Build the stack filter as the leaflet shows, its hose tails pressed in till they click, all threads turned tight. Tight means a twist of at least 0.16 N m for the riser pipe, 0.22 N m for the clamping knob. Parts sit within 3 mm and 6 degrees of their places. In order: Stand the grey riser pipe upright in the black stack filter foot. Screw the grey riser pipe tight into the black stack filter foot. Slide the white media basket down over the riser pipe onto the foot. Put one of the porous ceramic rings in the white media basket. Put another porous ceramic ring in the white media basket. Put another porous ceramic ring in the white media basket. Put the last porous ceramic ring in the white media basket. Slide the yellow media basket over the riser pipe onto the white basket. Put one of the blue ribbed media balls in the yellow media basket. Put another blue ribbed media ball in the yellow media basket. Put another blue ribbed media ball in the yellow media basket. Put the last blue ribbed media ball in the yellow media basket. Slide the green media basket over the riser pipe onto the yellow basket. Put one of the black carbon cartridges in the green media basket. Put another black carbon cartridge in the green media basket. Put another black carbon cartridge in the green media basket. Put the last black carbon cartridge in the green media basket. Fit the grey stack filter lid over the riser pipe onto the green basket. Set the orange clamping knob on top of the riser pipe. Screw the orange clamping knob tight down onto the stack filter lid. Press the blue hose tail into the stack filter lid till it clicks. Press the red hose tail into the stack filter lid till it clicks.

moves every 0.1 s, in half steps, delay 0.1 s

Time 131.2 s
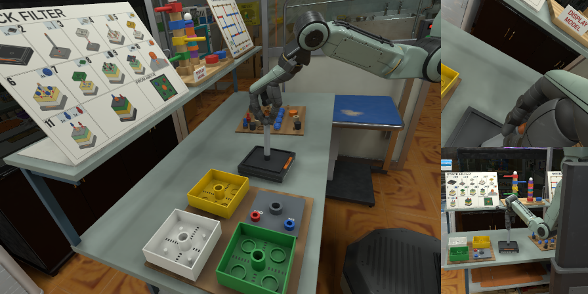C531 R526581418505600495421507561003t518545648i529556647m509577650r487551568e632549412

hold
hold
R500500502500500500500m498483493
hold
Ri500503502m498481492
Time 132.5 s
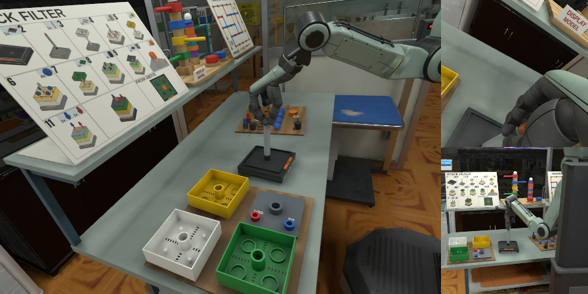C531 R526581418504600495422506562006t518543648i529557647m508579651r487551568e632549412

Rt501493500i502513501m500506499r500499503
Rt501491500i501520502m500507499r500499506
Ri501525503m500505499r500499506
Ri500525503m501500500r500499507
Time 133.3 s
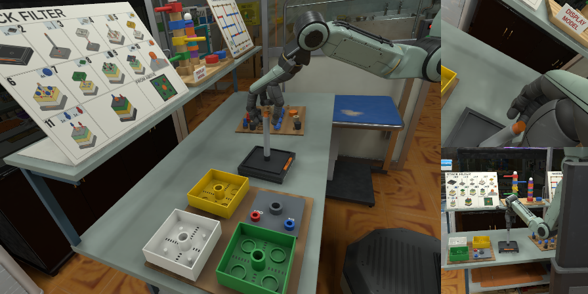C531 R526581419505600495422507562033t519533649i530587650m508583650r487549578e632549412

Ri500496500m500497500
hold
hold
hold
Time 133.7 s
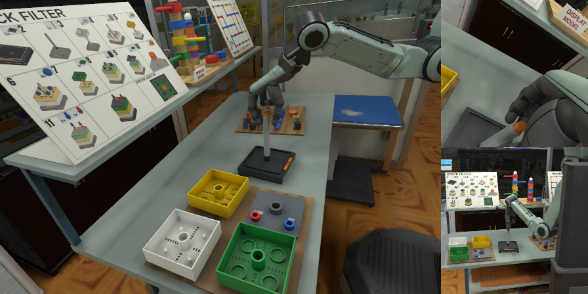C531 R526581419505600495422507562028t519533649i530579650m508580650r487548580e632549412

R500500500499488496500
R500500500499478496500t501502499i500499500m500499500
R500500502500474500500t501501499
R500500502500476500500t501505499i500498500m500498500r500500499
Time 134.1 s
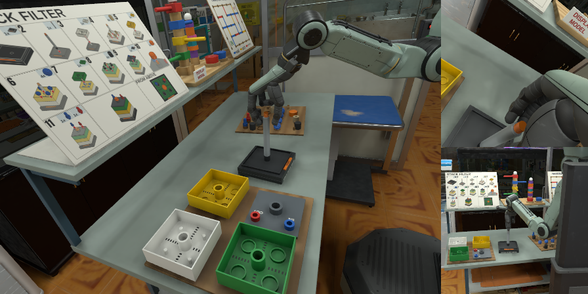C531 R526581418507600496417508555027t519533649i531579650m508579650r487548579e631549413

R500498502500486500500t500500501i500499500m500499500r500500501
R500498500t500503500i500496500m500496500
Rt500503500i500496500m500496500r500500501
Rt500505500i500496500m500496500
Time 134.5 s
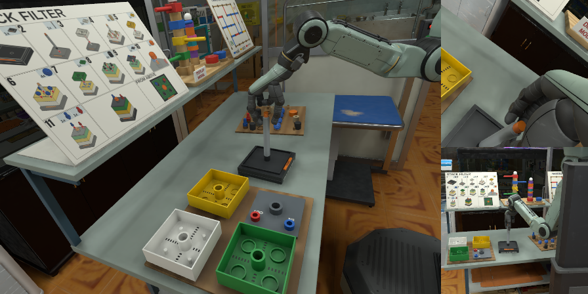C531 R526581419507600497411508545023t520536649i531577650m508577650r487548580e632549414

Ri500501500m500495500
Rt500503500
Rt500504500m500501500
Rt500504500m500501500
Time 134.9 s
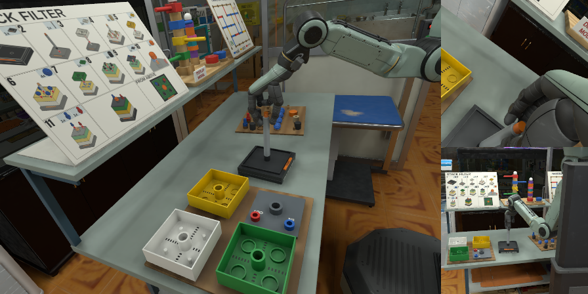C531 R526581419507600496411508545015t520542649i531577650m508574650r487548580e632549414

Rt499502500
Rt500504498i500497499m500495498r500500498
Rt501507497i499495498m500493497r500500496
R500500500500502500500i499495499
R500500500500516500500t501509497i499495499m500494498r500500496
R500502500500532500500t501511497m499493498r500500497
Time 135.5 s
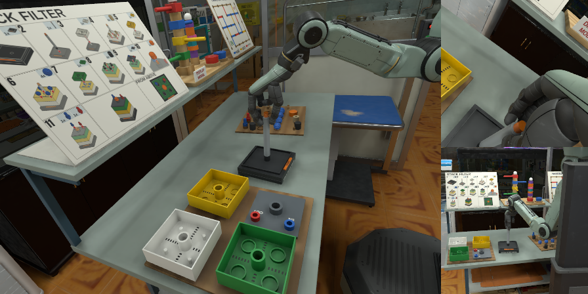C531 R526581419507600496411508546012t520543648i530575649m508573649r487548577e633549413

R500502500500540500500t501512497i499495499r500500497
R500504500500540500500t503512496r500500497
R500504502500540500500m500493497r500501497
R500504502500540498500t505514496i499495499m500492497r500501497
